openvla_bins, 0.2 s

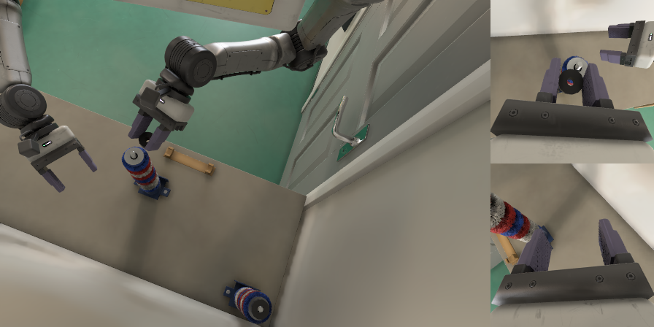R -379 27 648, 45 82 35, -77 56 -32, 67. L -197 -50 575, -56 80 21, -80 -59 10, 32. Base. Camera 841, 13 -35 -93

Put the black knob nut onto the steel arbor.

128 128 128 128 128 128 181 120 124 129 127 131 133 79 128 128 128
